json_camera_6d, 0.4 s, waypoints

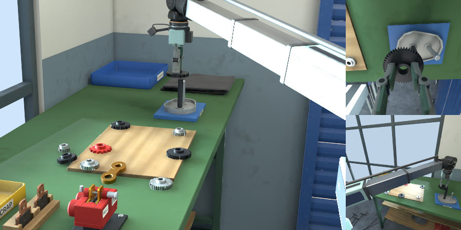R 15 -160 1748, -3 96 29, 22 -28 93, 28. Base. Camera 1350, 2 -96 -29
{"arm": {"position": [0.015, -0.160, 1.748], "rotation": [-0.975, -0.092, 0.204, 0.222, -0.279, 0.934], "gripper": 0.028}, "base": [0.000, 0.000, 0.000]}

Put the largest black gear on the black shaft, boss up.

{"arm": {"position": [0.025, -0.159, 1.778], "rotation": [-0.975, -0.088, 0.205, 0.222, -0.287, 0.932], "gripper": 0.019}, "base": [0.000, 0.000, 0.000]}
